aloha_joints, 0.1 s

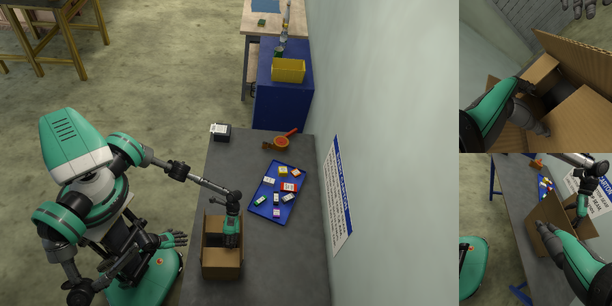R joints 28 28 -41 127 48 -92 1, 332 -20 1049, -8 -10 -99, 47 87 -13, 30, tips 55 104 75, 26 144 97, 5 153 102, -17 142 101, -40 123 85. L joints 43 24 -24 67 66 -84 -62, 558 179 995, 1 0 -100, -28 96 -1, 91, tips 15 7 124, 21 -100 126, 4 -98 126, -12 -106 122, -28 -105 102. Torso joints 402. Base. Camera 819 -485 2457, -24 60 -76, 91 41 3
[0.758, 0.415, -0.414, 1.176, 1.159, -1.457, -1.078, 0.95, 0.015, 0.007, 0.124, 0.021, -0.100, 0.126, 0.004, -0.098, 0.126, -0.012, -0.106, 0.122, -0.028, -0.105, 0.102, 0.488, 0.497, -0.719, 2.219, 0.833, -1.607, 0.014, 0.31, 0.055, 0.104, 0.075, 0.026, 0.144, 0.097, 0.005, 0.153, 0.102, -0.017, 0.142, 0.101, -0.040, 0.123, 0.085, 0.402, 0.000, 0.000, 0.000]

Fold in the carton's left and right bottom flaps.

[0.761, 0.407, -0.419, 1.156, 1.160, -1.454, -1.090, 1.00, 0.015, 0.011, 0.123, 0.021, -0.105, 0.125, 0.004, -0.105, 0.125, -0.013, -0.107, 0.122, -0.028, -0.105, 0.102, 0.488, 0.498, -0.717, 2.216, 0.836, -1.605, 0.012, 0.31, 0.056, 0.104, 0.075, 0.026, 0.144, 0.097, 0.004, 0.153, 0.101, -0.018, 0.145, 0.097, -0.040, 0.122, 0.085, 0.402, 0.000, 0.000, 0.000]
